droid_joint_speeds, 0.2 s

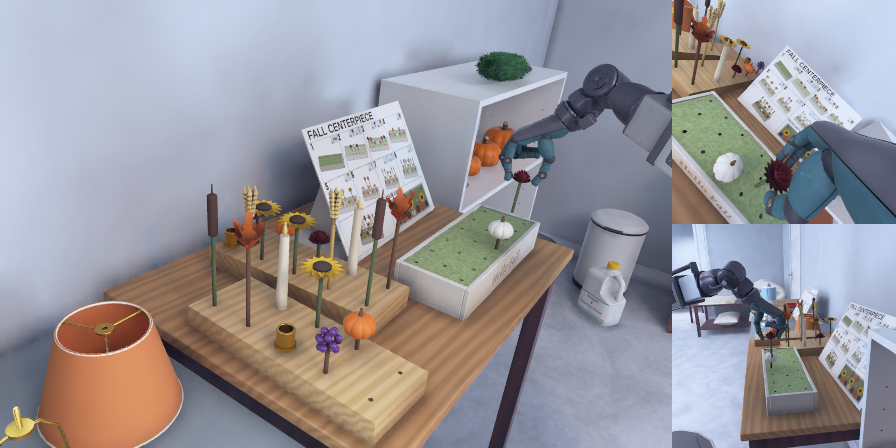R joints 55 104 52 24 -76 -40, 452 -440 211, 0 0 -100, 97 -26 0, 39, tips 16 18 122, 24 72 123, 6 72 123, -8 30 73, -18 32 65. Torso joints 539. Base. Camera 647 707 579, 14 -89 -42, -98 -20 9

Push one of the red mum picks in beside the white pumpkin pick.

[0.00, -0.27, -0.031, 0.03, 0.25, -0.11, 0.75, 0.000, 0.000, 0.000, 0.001, -0.005, 0.001, 0.000, -0.014, 0.002, 0.000, 0.000, 0.000, 0.000, 0.000, 0.000, 0.000, 0.000, 0.000, 0.00]
